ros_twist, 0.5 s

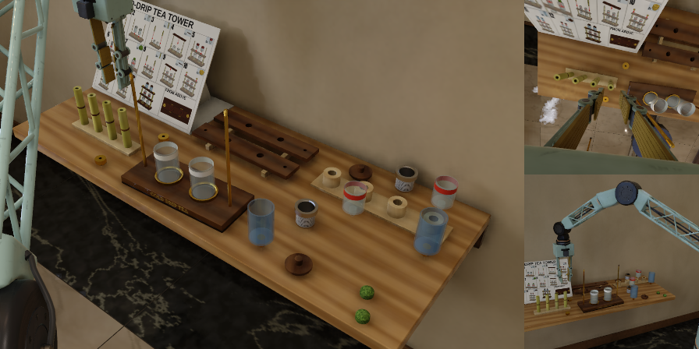R 894 451 227, -2 -2 -100, -21 -98 2, 40. Base. Camera -164 -387 957, 72 30 -63, 39 -92 0

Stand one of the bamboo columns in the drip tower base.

twist: {linear: {x: 0.002, y: 0.003, z: -0.091}, angular: {x: 0.01, y: 0.00, z: 0.00}}
gripper: {position: 0.036}
cmd_vel: {linear: {x: 0.000, y: 0.000}, angular: {z: 0.000}}
